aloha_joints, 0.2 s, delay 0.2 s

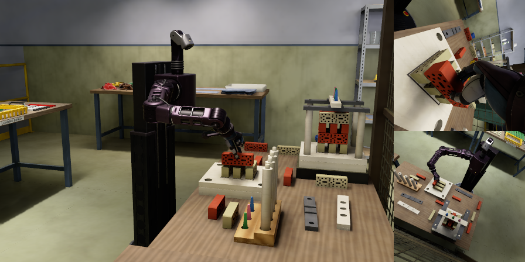R joints 72 65 -75 83 122 -67 -106, 517 -273 152, 41 11 -90, -26 97 0, 24, tips 13 20 104, 21 57 106, 6 57 105, -9 35 47, -18 35 43. Torso joints 643. Base. Camera 1174 -1701 586, -50 84 -21, 86 51 0
[1.257, 1.129, -1.304, 1.440, 2.133, -1.172, -1.842, 0.30, 0.013, 0.020, 0.104, 0.021, 0.057, 0.106, 0.006, 0.057, 0.105, -0.009, 0.035, 0.047, -0.018, 0.035, 0.043, 0.643, 0.000, 0.000, 0.000]

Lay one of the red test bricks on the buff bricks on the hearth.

[1.236, 1.128, -1.304, 1.439, 2.131, -1.156, -1.856, 0.12, 0.015, 0.047, 0.095, 0.018, 0.042, 0.101, 0.005, 0.044, 0.100, -0.009, 0.035, 0.047, -0.018, 0.034, 0.044, 0.643, 0.000, 0.000, 0.000]
